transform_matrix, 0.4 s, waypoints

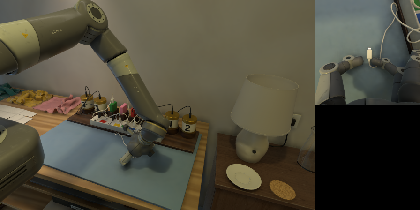R 529 -86 20, 20 50 -85, 96 -25 8, 20, tips 0 -23 158, 30 122 159, 0 20 160, -30 125 157. Base. Camera -74 -423 627, 84 30 -45, 35 -93 4
matrix: 0.175 0.965 0.196 0.529 0.830 -0.252 0.497 -0.086 0.529 0.075 -0.845 0.020; gripper: 0.020; thumb: 0.000 -0.023 0.158; index: 0.030 0.122 0.159; middle: 0.000 0.020 0.160; ring: -0.030 0.125 0.157
base: 0.000 0.000 0.000

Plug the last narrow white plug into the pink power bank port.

matrix: 0.174 0.965 0.197 0.532 0.830 -0.251 0.497 -0.085 0.529 0.077 -0.845 0.019; gripper: 0.019; thumb: 0.000 -0.022 0.158; index: 0.030 0.126 0.156; middle: 0.000 0.021 0.160
